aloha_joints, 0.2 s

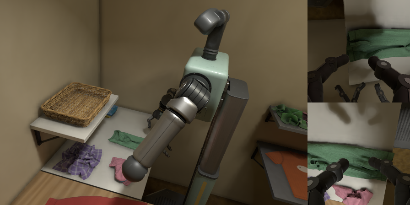R joints -27 22 -3 125 -66 -61 -101, 294 -174 901, 23 22 -95, -97 -6 -24, 30, tips 0 -25 145, 23 102 129, 0 23 146, -23 101 131. L joints 29 41 -102 125 -3 -59 -71, 227 0 902, 24 -40 -88, 97 9 22, 29, tips 0 24 145, 23 -102 129, 0 -23 146, -23 -102 129. Torso joints 933. Base. Camera 49 944 1833, 20 -82 -53, -94 -31 13
[0.504, 0.718, -1.784, 2.179, -0.050, -1.024, -1.246, 0.23, 0.000, 0.024, 0.145, 0.023, -0.102, 0.129, 0.000, -0.023, 0.146, -0.023, -0.102, 0.129, -0.473, 0.386, -0.057, 2.183, -1.160, -1.062, -1.766, 0.24, 0.000, -0.025, 0.145, 0.023, 0.102, 0.129, 0.000, 0.023, 0.146, -0.023, 0.101, 0.131, 0.933, 0.000, 0.000, 0.000]

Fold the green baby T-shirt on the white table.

[0.509, 0.693, -1.864, 2.162, 0.138, -1.034, -1.381, 0.27, 0.000, 0.028, 0.145, 0.023, -0.103, 0.129, 0.000, -0.027, 0.146, -0.023, -0.102, 0.129, -0.552, 0.383, -0.063, 2.191, -0.968, -1.026, -1.957, 0.28, 0.000, -0.029, 0.145, 0.023, 0.102, 0.130, 0.000, 0.027, 0.146, -0.023, 0.103, 0.129, 0.933, 0.000, 0.000, 0.000]
